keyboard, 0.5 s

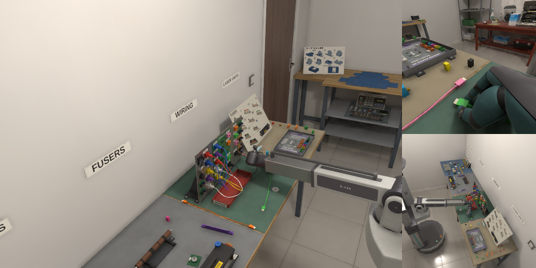R 357 1100 1579, 9 76 64, 99 1 -15, 0, tips 19 34 123, 16 60 122, 6 34 82, -8 30 74, -17 31 65. Base. Camera 1964, -3 47 88, 100 6 0

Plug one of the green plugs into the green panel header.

> a6 r27 s2 thumb -1 -5 2 index -1 5 2 middle 0 -1 -6 ring 0 -1 -5 little -1 -1 -5
